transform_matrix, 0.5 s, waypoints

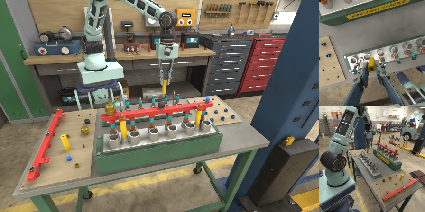R 512 251 224, 0 -1 -100, -25 -97 1, 20. Base. Camera 1176 -174 567, -72 43 -54, 50 87 3
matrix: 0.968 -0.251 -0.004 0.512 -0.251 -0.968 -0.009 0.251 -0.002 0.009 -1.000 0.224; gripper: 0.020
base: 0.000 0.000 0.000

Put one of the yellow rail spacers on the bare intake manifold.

matrix: 0.968 -0.250 -0.002 0.504 -0.250 -0.968 -0.005 0.321 -0.001 0.006 -1.000 0.228; gripper: 0.000
